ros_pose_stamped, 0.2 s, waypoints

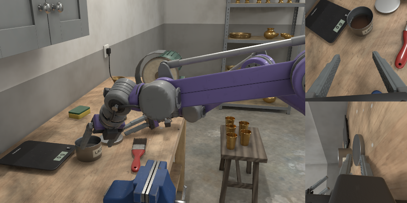R 734 -309 28, 75 62 -24, -19 -15 -97, 18. L 728 -8 122, 49 -37 -79, -75 -63 -17, 72. Camera 400 692 528, 21 -92 -34, -98 -22 -1
right_pose: {position: {x: 0.7338, y: -0.3089, z: 0.0283}, orientation: {x: -0.714, y: 0.335, z: -0.261, w: 0.557}}
right_gripper: {position: 0.0180}
left_pose: {position: {x: 0.7283, y: -0.0081, z: 0.1219}, orientation: {x: 0.846, y: -0.424, z: 0.319, w: 0.058}}
left_gripper: {position: 0.0721}

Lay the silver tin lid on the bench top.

right_pose: {position: {x: 0.7265, y: -0.3141, z: 0.0358}, orientation: {x: -0.714, y: 0.335, z: -0.260, w: 0.557}}
left_pose: {position: {x: 0.7281, y: -0.0080, z: 0.1221}, orientation: {x: 0.846, y: -0.424, z: 0.319, w: 0.058}}
